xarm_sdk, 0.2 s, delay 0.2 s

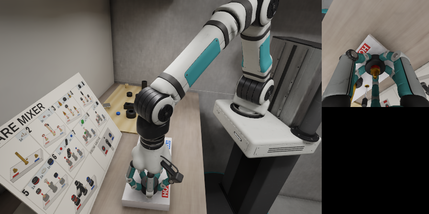R 522 295 52, 0 0 -100, 90 -43 0, 44, tips 0 -30 146, 28 -9 146, 17 24 146, -18 25 146, -29 -9 146. Base. Camera 577 654 501, -17 -86 -48, -99 15 7
arm.set_servo_cartesian([522.1, 295.4, 51.9, 180.0, 0.1, 64.7])
arm.set_gripper_position(237)
arm.move_thumb(0.0, -29.9, 146.3)
arm.move_index(27.8, -8.6, 146.2)
arm.move_middle(17.3, 24.2, 145.7)
arm.move_ring(-17.8, 24.8, 146.3)
arm.move_little(-29.4, -8.8, 146.1)
base.move(0.0, 0.0, 0.0)

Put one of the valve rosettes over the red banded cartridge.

arm.set_servo_cartesian([522.1, 295.4, 52.2, 180.0, 0.1, 64.7])
arm.set_gripper_position(252)
arm.move_thumb(0.0, -30.9, 146.3)
arm.move_index(28.8, -8.6, 146.1)
arm.move_middle(17.3, 25.2, 145.7)
arm.move_ring(-18.7, 26.4, 145.9)
arm.move_little(-31.6, -9.4, 145.8)
base.move(0.0, -0.1, 0.0)
